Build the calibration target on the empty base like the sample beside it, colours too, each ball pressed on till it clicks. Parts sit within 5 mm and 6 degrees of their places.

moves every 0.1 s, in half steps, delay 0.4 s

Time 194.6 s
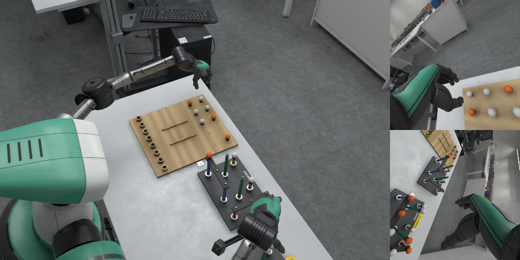C551 R553721350553585496486513598096t515488623i521606624m504606625r487607622l472604602e483698267 L511775537499600499431499428038t515480624i524427626m507427625r490460566l479461559e417738485

L501500498
hold
hold
hold
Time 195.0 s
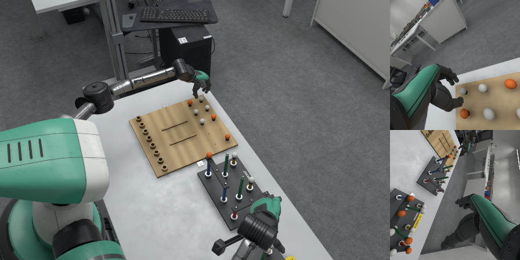C551 R554721350553585496486513598096t515488623i521606624m504606625r487607622l472604602e483698267 L511788537499600500431499428038t515480624i524427626m507427625r490460566l479461559e417743485

L500510500501500498500t500497500i500503500m500503500
L501522498t500495500i500506500m500505500
L498530499t500495500
L498526499t500496500i500506500m500505500
L500518500t500496500i500506500m500505500
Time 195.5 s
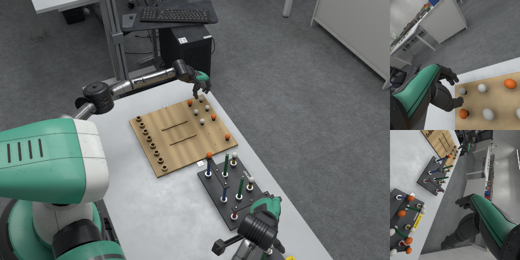C551 R553721350553585496486513598096t515488623i521606624m504606625r487607622l472604602e483698267 L511788537500600500431500428038t515480624i524427626m507427625r490460566l479461559e417743485

Lt500496500i500506500m500505500
Lt500496500i500506500m500505500
L498498499t500496500i500506500m500505500
Lt500496500i500506500m500505500
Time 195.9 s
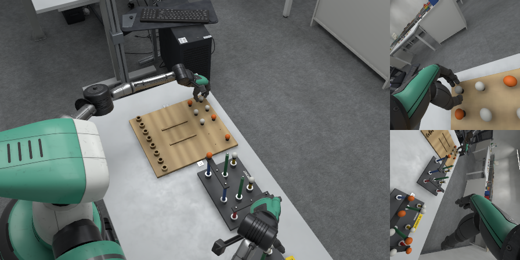C551 R553721350553585496486513598096t515488623i521606624m504606625r487607622l472604602e483698267 L511794537500600500431500428026t515474624i524434626m507433625r490460566l479461559e416745485

Lt500501500i500501500m500503500
Lt501495499i499503499m500502499
Lt501490497i499505498m499503498r500500498l500499498
Lt501488497r500500497l501500497
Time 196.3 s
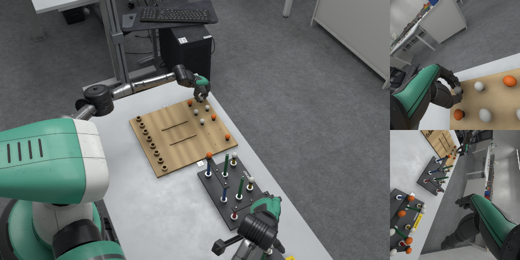C551 R553721350553585496486513598096t515488623i521606624m504606625r487607622l472604602e483698267 L511794537500600500431500428017t515471625i524440626m507439625r490460566l479461559e417745484

Li499505498l501499497
L500494500t501489497i499506498m500505498r500500497l501499498
L500486500r500500497l500500498
L502466501i499507498l500500498
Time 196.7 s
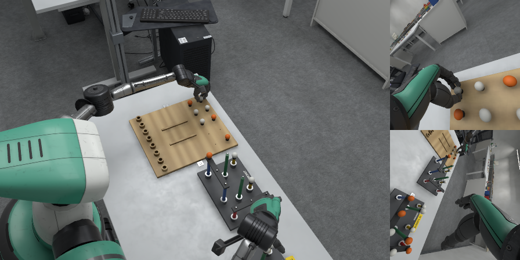C551 R553721350553585496486513598096t515488623i521606624m504606625r487607622l472604602e483698267 L511794537500600500431500428015t515470624i524441626m506440625r490459565l478461558e416745484

L500444500t502489497r500500497l500500498
L501422491
L503414478500502500500i498506498r499499497l500499498
L506432460500510500500
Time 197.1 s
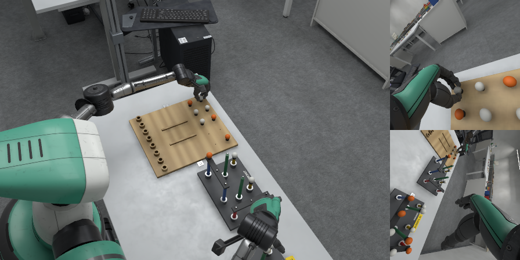C551 R553721350553585496486513598096t515488623i521606624m504606625r487607622l472604602e483698267 L511793537500600500431500428014t514469624i524442626m506440625r491460561l479460555e416745485

L507458444500520500500
L511476422499530502500i498507498r500499499l500499499e478492507
L513476402499534502500r500499499l500499499
L515474388500536500500t503488497
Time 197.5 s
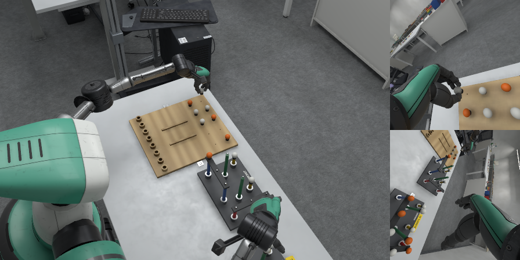C551 R553721350553585496486513598096t515488623i521606624m504606625r487607622l472604602e483698267 L512778534500600501430501429013t514469624i524442626m506440625r490459558l479459553e416740486

L514476385500536500500r500499499
L516476387497536500500
L518474388497536500500
L517474385499538502500e514494498
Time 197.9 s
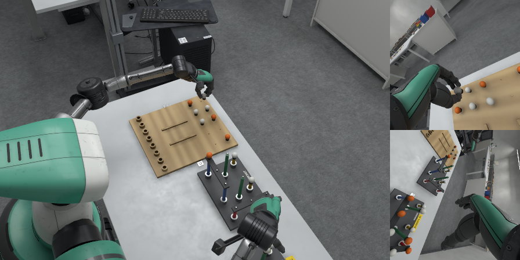C551 R553721350553585496486513598096t515488623i521606624m504606625r487607622l472604602e483697267 L514772520500600501419501442014t514469624i524442626m506440625r490458557l478458552e412739487

L517474385500538500500e518492495
L516474387500536500500
L516472387497536500500
L514474385497536500500
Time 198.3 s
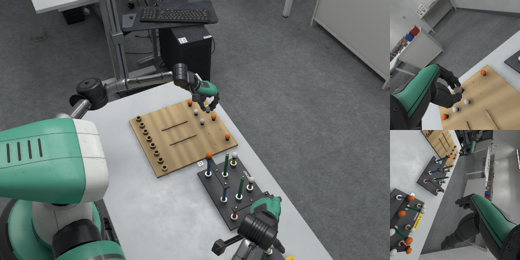C551 R553721350553585496486513598096t515488623i521606624m504606625r487607622l472604602e483697267 L518767495500600501406501467013t515469624i524441626m506440625r490457556l478458551e411739487

L516474387500536500500
L516476387500536500500
L516474387500536500500e547490479
L516474387499536502500
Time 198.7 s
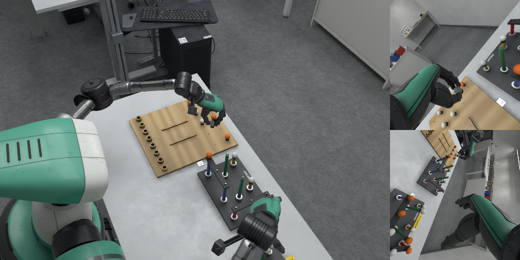C551 R553721350553585496486513598096t515488623i521606624m504606625r487607622l472604602e483697267 L521762472500600501400500492013t515469624i524441626m506440625r490457556l478458551e416738486

L516474387499536502500
L516474387498536499500
L515474388498536499500
L513474394500534500500
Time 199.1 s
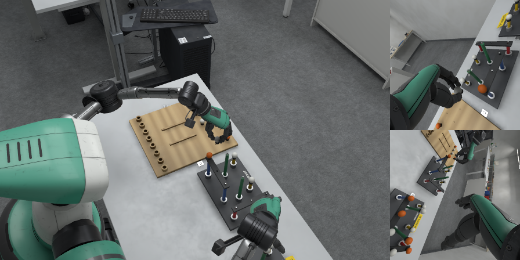C551 R553721350553585496486513598096t515488623i521606624m504606625r487607622l472604602e483697267 L524757449500600502402500518013t515469624i524441626m506440625r490457556l478458551e425738482

L513480402500532500500e549484458
L511500422498524499500
L508522447498516499500
L503542475500508500500
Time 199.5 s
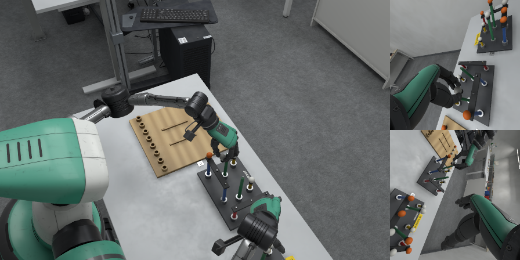C551 R553721350553585496486513598096t515488623i521606624m504606625r487607622l472604602e483697267 L528752426500600501409499542013t515469624i524441626m506440625r490457556l478458551e436736475

L500546493
L499532502
L499512502
hold
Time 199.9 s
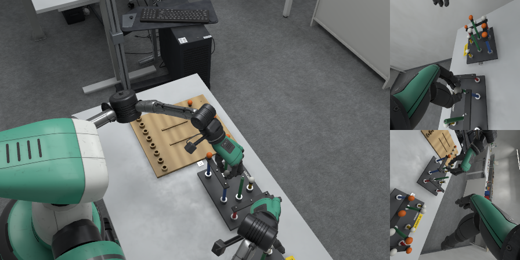C551 R553721349553585496486513598096t515488623i521606624m504606625r487607622l472604602e483697267 L530752412500600501416499555013t515469624i524441626m506440625r490457556l478458551e444735468

Lt501488497i499508497m500504499
hold
L498504499
L498514499
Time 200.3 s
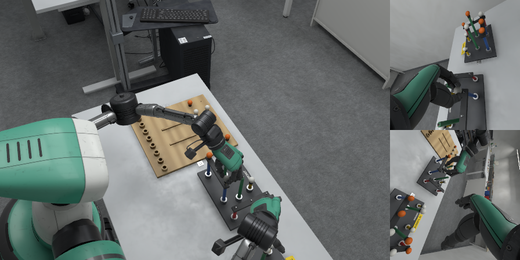C551 R553721350553585496486513598096t515488623i521606624m504606625r487607622l472604602e483697267 L530759412500600501417499556013t515469624i524441626m506440625r490457556l478458551e444738468

L498520499
L498520499
L500516497
hold
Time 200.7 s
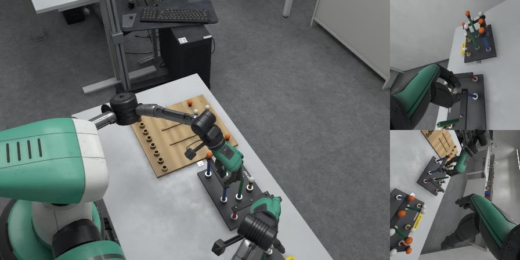C551 R553721350553585496486513598096t515488623i521606624m504606625r487607622l472604602e483697267 L530759411500600501417499556013t514469624i524442626m506440625r490457556l478458551e443738468

Lt504488496
L500502500
hold
hold
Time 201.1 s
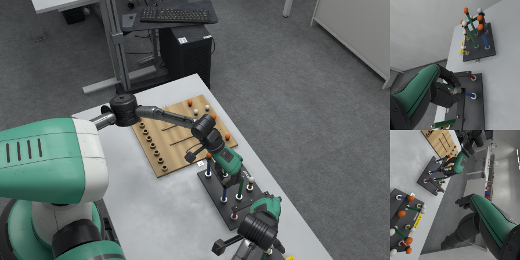C551 R553721350553585496486513598096t515488623i521606624m504606625r487607622l472604602e483697267 L530763411500600501417500556013t513469624i524442626m506440625r490457556l478458551e443740468

hold
L500500500t503491498i498506498
L500498500t501496499i499502499m500501499
L500496500t500501500i500499500m500499500
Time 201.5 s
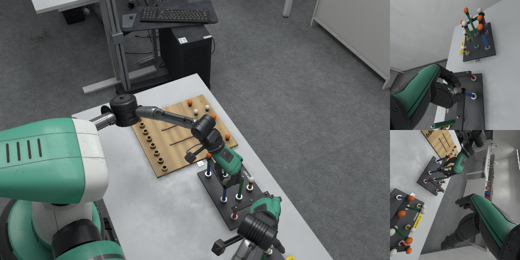C551 R553721350553585496486513598096t515488623i521606624m504606625r487607622l472604602e483697267 L530763411500600501417499556013t514469624i524442626m506440625r490457556l478458551e443740468

L500494500t500501500
Lt500502500i500498500m500498500
Lt500502500i500498500m500497500
Lt500504500i500496500m500496500
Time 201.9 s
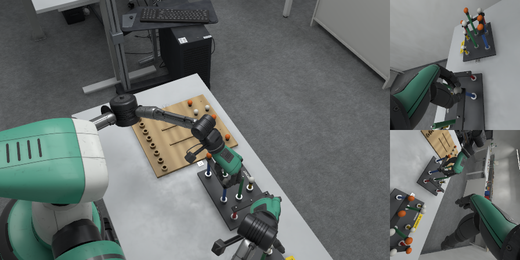C551 R553721350553585496486513598096t515488623i521606624m504606625r487607622l472604602e483697267 L530763411500600501417499556014t514470624i524441626m506440625r490457556l478458551e443740468

Lt500502500i500494500m500496500r500502502l500501501
Lt501500500r500502506l501502505
Lt501494500i499507500m500505500r500502510l501503508
Li499506500m500505500
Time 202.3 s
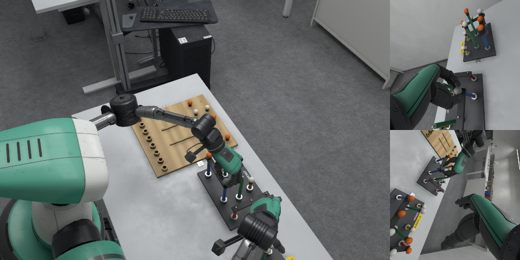C551 R553721350553585496486513598096t515488623i521606624m504606625r487607622l472604602e483697267 L530762411500600501417499556019t514472624i524439626m506437625r490457556l478458551e443740468

Lt500495500i500507499m500505500
Lt500496500i500507499m500505500
Lt500501500m500505500
Lt501495499i499502499m500502499
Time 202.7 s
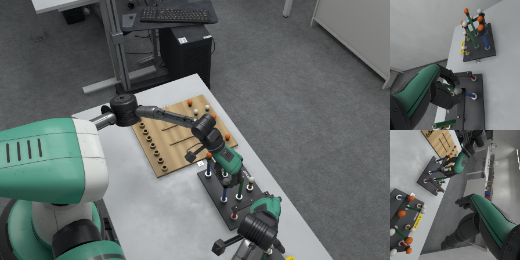C551 R553721350553585496486513598096t515488623i521606624m504606625r487607622l472604602e483697267 L530762411500600501417499556019t515471624i524438626m506437625r490460564l479461557e443740468

Lt502484495i498504498m500505497r500500497l500499498
Lt503474490i498507496m499508495l501500497
Lt503475490i498511495m499510494r500500497l501500497
Lt503476491i498513495m499512494r500500497l501499497
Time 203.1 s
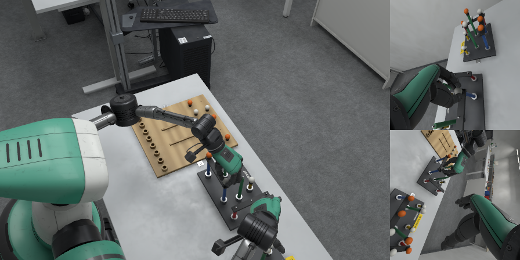C551 R553721350553585496486513598096t515488623i521606624m504606625r487607622l472604602e483697267 L530762411500600501417500556013t515471625i524444626m506441626r490460566l479461559e443740468

Lt502478492r500500497l500500498
Lm500513494r500500497l500500498
L498504499t502481493i498509497m500512495r500500497l500500498
L497510500t502485495i498506498m500510496l500499498
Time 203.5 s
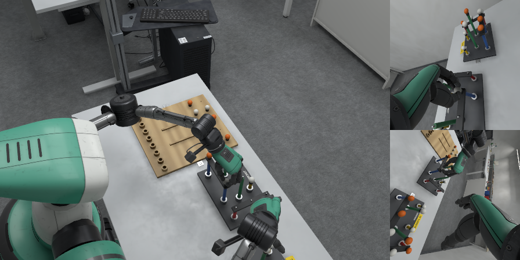C551 R553721350553585496486513598096t515488623i521606624m504606625r487607622l472604602e483697267 L530762411500600501417499556009t515465623i524443625m506440625r490460563l479461556e443740468

L496516502t503484494i498507497m499511495r500499497l500499498
L498522503t503481493i497508497m499512495
L498528503t503478492i497509496m499513494l500499499
L498534503t504477491i497510496r500499499l500499499
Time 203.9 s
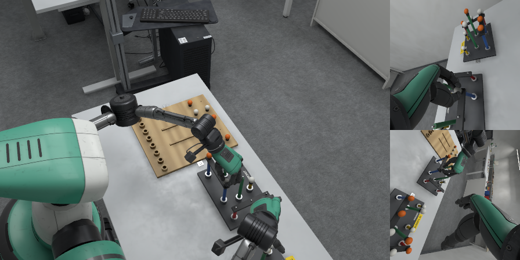C551 R553721350553585496486513598096t515488623i521606624m504606625r487607622l472604602e483697267 L530762411500600501417500556008t514465624i524445625m507440625r490460559l479460554e443740468

L498536503
Lt504477491m500512495r499499499l500499499
hold
hold
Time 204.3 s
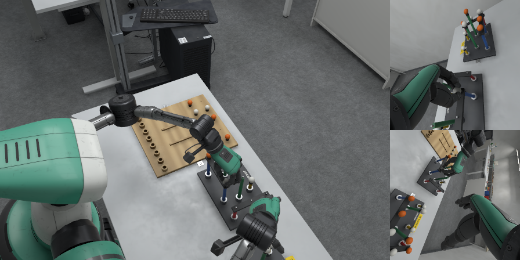C551 R553721349553585496486513598096t515488623i521606624m504606625r487607622l472604602e483697267 L529763411502600501417501556009t514466624i523445624m506440625r490459557l478459552e442741469

L503516502t502488496i499505498m500506497
L506502502t500501500i500501500m500501500r501500500
L506500502i500499500m500499500
L503500500t500501500i500498500m500498500
Lt500501500i500497500m500497500
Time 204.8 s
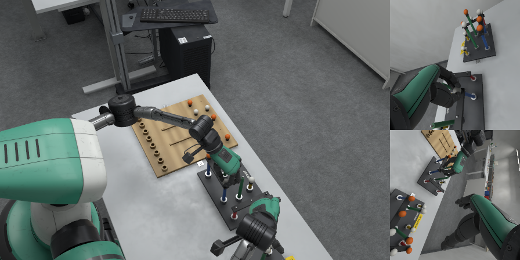C551 R553721349553585496486513598096t515488623i521606624m504606625r487607622l472604602e483697267 L529763411502600501417502556008t514466623i523445624m506440625r490458556l478458551e442741469

L498498499t500502500i500497500m500497500
L499478502t501509500i500487500m500491500r499500503l500502503
L500454503t501512500i500484500m500489500r499501503l500501503e503472502
L498438513500498500500t501509501i500487501m500492501r500501507l501502506
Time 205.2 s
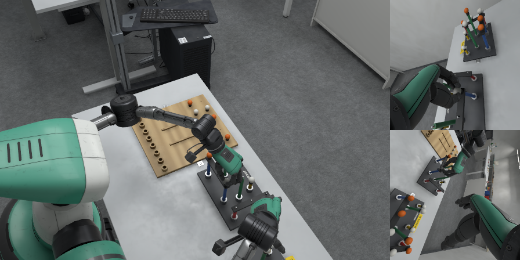C551 R554721350553585496486513598096t515488623i521606624m504606625r487607622l472604602e483698267 L530763411500600501417500556012t514468624i524444625m506439625r491458556l478458551e443741468

L491440530500494500500i500494501l500501504
L485464560500490500500m501499500
L479492583500486500500r500500502l500500502
L475512602500484500500r500500502
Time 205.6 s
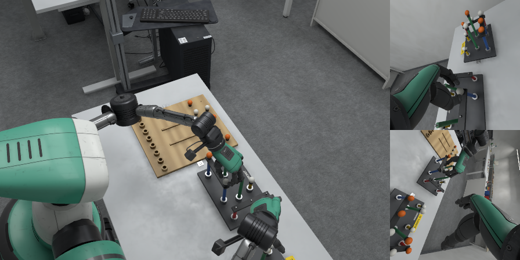C551 R553721350553585496486513598096t515488623i521606624m504606625r487607622l472604602e483697267 L530760411500600501417499556024t514473624i524436625m506433625r490458558l478459552e444738468

L473514608500482500500l501500502
L472514613500482500500
L471512611499482502500r500500501e436502538
L472512610499482502500
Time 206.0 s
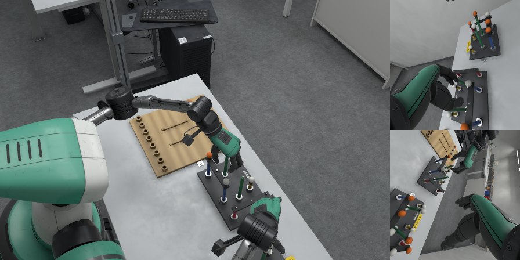C551 R553721349553585496486513598096t515488623i521606624m504606625r487607622l472604602e483698267 L527751422500600501414500550039t515480625i524427625m506427625r491459564l478460557e439735473

L472512610500482500500
L473512611500482500500
L472512613500482500500
L471514611502482501500
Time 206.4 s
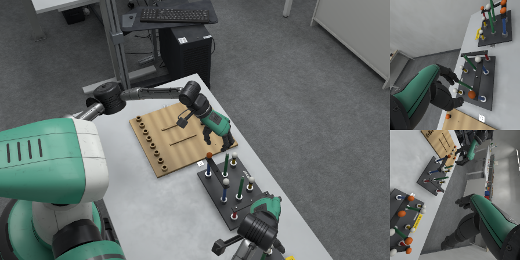C551 R553721350553585496486513598096t515488623i521606624m504606625r487607622l472604602e483698267 L522753441501600501409500541039t515480625i524427625m507426625r491459565l479461559e427737481

L472512610502482501500
L472512610500480500500e462492512
L473512611500480500500
L472512613500482500500
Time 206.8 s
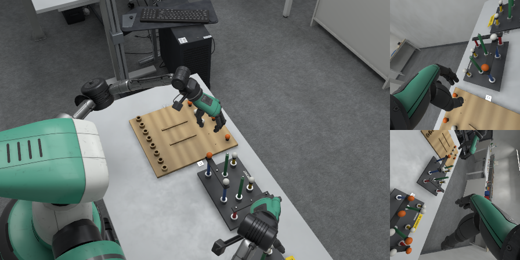C551 R553721350553585496486513598096t515488623i521606624m504606625r487607622l472604602e483698267 L516756466500600500404500527039t515480625i524427625m507426625r491459566l479461559e415738486

L471512611502482501500
L472512610502482501500
L472512610500480500500
L473516608500478500500
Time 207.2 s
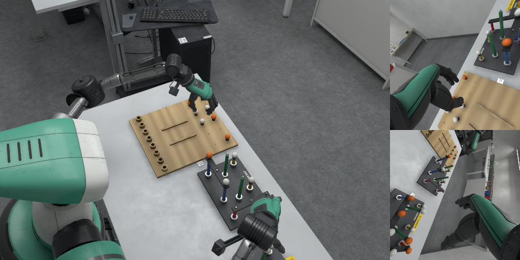C551 R553721350553585496486513598096t515488623i521606624m504606625r487607622l472604602e483698267 L510759489500600500401500514039t515480625i524427625m507426625r491459566l479461559e407737488

L474522604501478498500
L478544587503484500500e497502500
L483570566
L489592536
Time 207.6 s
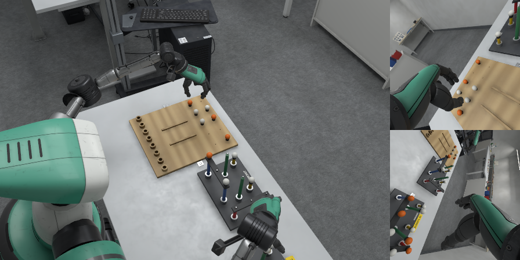C551 R553721350553585496486513598096t515488623i521606624m504606625r487607622l472604602e483698267 L504761511500600500400500501039t515480625i524427625m507426625r491459566l479461559e404737489

L495600514
L498586503
L500562500
L500532497
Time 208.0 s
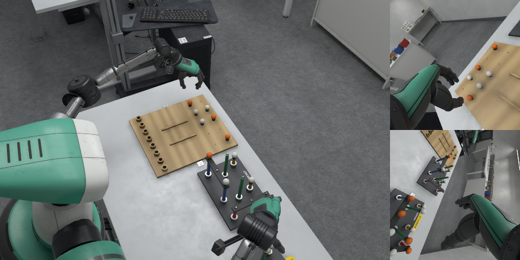C551 R553721350553585496486513598096t515488623i521606624m504606625r487607622l472604602e483698267 L500768528500600500400500490039t515480625i524427625m507426625r491459566l479461559e404738489

hold
L498498499500498500500
L500498500
hold
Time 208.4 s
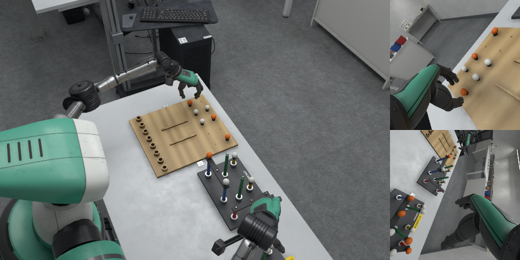C551 R553721350553585496486513598096t515488623i521606624m504606625r487607622l472604602e483698267 L499786531500600500400500490039t515480625i524427625m507426625r491459566l479461559e403744488

L500506500t500494500i500505500m500505500
L500518500
L500528500t500494500i500506500
L499528502t500494500i500506500m500505500
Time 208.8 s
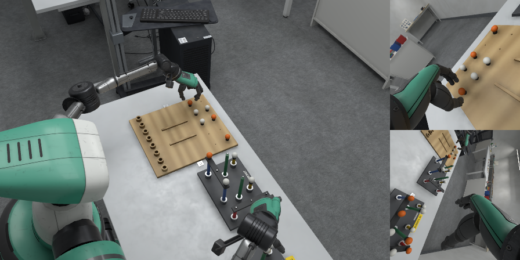C551 R553721350553585496486513598096t515488623i521606624m504606625r487607622l472604602e483698267 L499788531500600500401500490039t515480625i524427625m507426625r491459566l479461559e403745488

L499520502t500495500i500506500
L500510500t500495500i500506500m500505500
Lt500495500i500506500m500505500
Lt500499500i500504500m500505500
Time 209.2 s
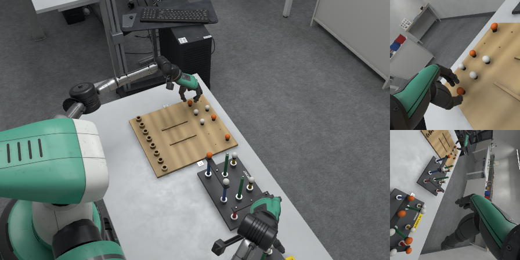C551 R553721350553585496486513598096t515488623i521606624m504606625r487607622l472604602e483698267 L499792531500600500401500490028t515475625i524432626m507431625r491459566l479461559e403746488

Li500500499m500505500
Lm500505500
Lt501493498i499504499m500500499
Lt501488497i499507499m499502498r500500498l500500499
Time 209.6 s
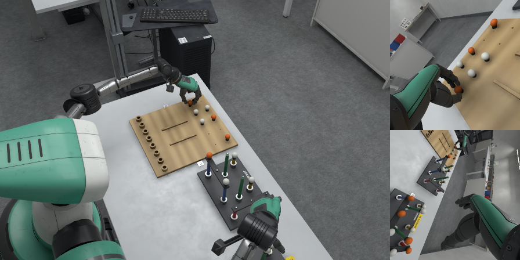C551 R553721350553585496486513598096t515488623i521606624m504606625r487607622l472604602e483698267 L499794531500600500401500490018t515470625i524438626m507437625r491459566l479461559e404747487

Lt501490497i499506499m499501498r500500497l500500497
Lt501490498m500503499
L500498500i499507498r499500497
L500494500t501490498r499500497l501499498
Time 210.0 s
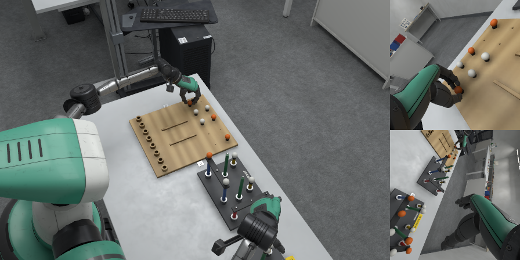C551 R553721350553585496486513598096t515488623i521606624m504606625r487607622l472604602e483698267 L499794531500600500401500490016t515470625i524438625m507440626r491459566l479461559e404747487

L500480500l501499498
L500458500r500500497l501499498
L500430497t502490497i498508498l500500498
L501406496r500499497l500500498e500464507
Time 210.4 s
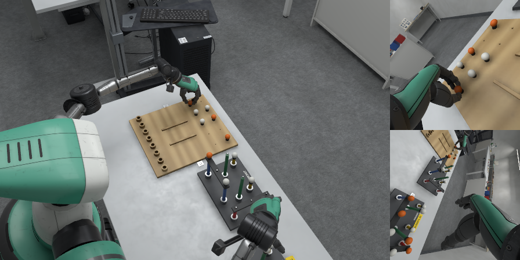C551 R553721350553585496486513598096t515488623i521606624m504606625r487607622l472604602e483698267 L499794531500600500401500490014t514468625i524439626m506440625r490460563l479460556e404747487

L504400476l500500498
L512414445r500499498l500499498
L519440413t502489497i499509497m500503499r500499498
L522460398t503488497m499504499
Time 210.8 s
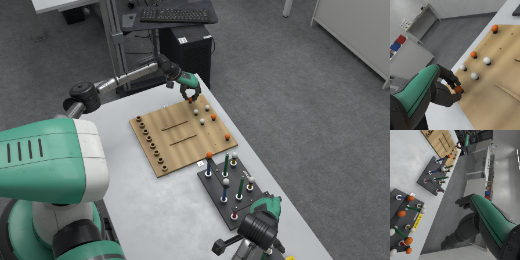C551 R553721350553585496486513598096t515488623i521606624m504606625r487607622l472604602e483698267 L499787531500600500401500490014t514468625i524439626m507440625r490460560l479459554e403744488

L524472392r500499499
L525478391r500499499
L525476391e510494500
L524476390e516492499
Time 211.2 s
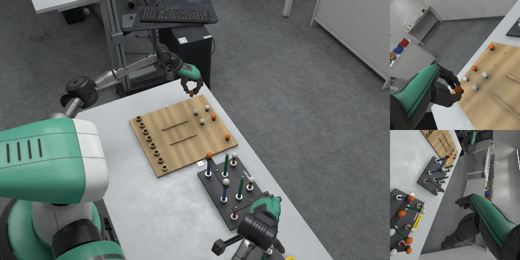C551 R553721350553585496486513598096t515488623i521606624m504606625r487607622l472604602e483698267 L501770521500600501401500489013t514468625i524439626m507440625r490458557l478459551e401739489

L524474390e524494497
L524476390t502488496i498510496m501501499e533498494
L523476391e540498492
L525474391498502499500e544496489
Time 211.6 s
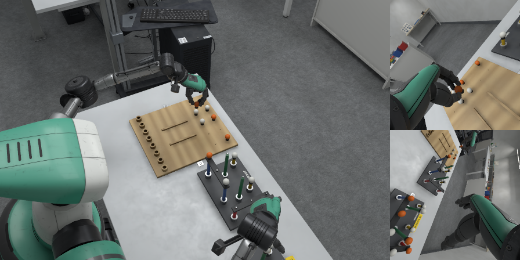C551 R553721350553585496486513598096t515488623i521606624m504606625r487607622l472604602e483698267 L506765500500600501401500489012t514468625i525439626m506442625r490457556l478459551e402739489

L524476390
L524478390
L524476390
L525474391
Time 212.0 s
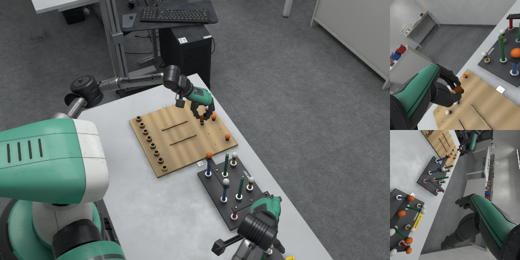C551 R553721350553585496486513598096t515488623i521606624m504606625r487607622l472604602e483698267 L511760478500600501401500489012t514468624i525440626m506441624r490457556l478459551e408738488

L524474390t504488497
L523476391e570482463
L522488398e562482463
L520508409
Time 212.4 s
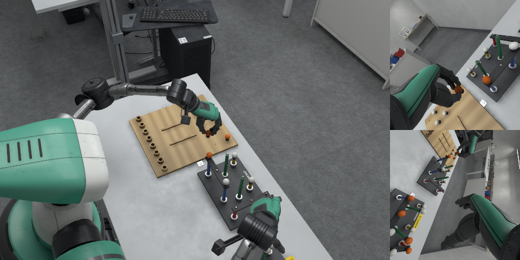C551 R553721350553585496486513598096t515488623i521606624m504606625r487607622l472604602e483698267 L516755455500600500401500490012t514468624i525440626m507441624r490457556l478459551e419737485

L513530436
L506542467
L500536493
L497520500
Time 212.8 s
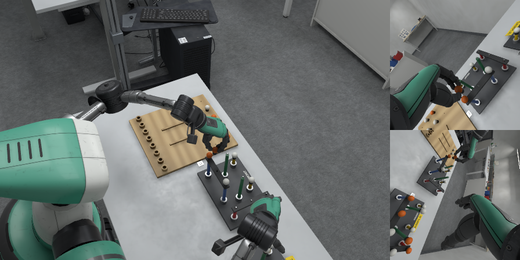C551 R553721350553585496486513598096t515488623i521606624m504606625r487607622l472604602e483698267 L521751436500600501401500490013t514468625i525440626m507441624r490457556l478459551e432734478

L499504502500500500500
hold
hold
L499510502
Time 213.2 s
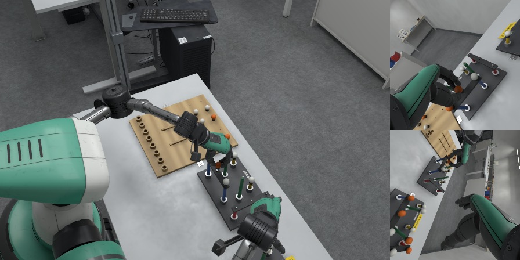C551 R553721350553585496486513598096t515488623i521606624m504606625r487607622l472604602e483698267 L523758425500600501401500490013t514468625i525440626m507441624r490457556l478459551e436737475

L498518503
L498522503
L499518502t504488496m500501500
L500512500
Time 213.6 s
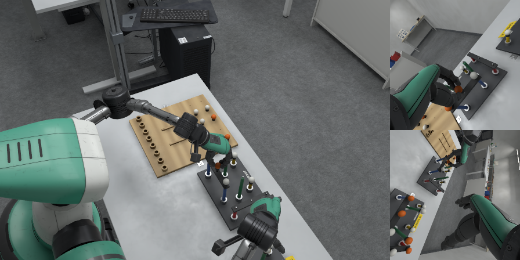C551 R553721350553585496486513598096t515488623i521606624m504606625r487607622l472604602e483698267 L523758425500600501401500490013t514468625i525440626m507441624r490457556l478459551e436737475

hold
hold
L498500499t503491498i498508498
L498498499t501497499i499503499m500501500
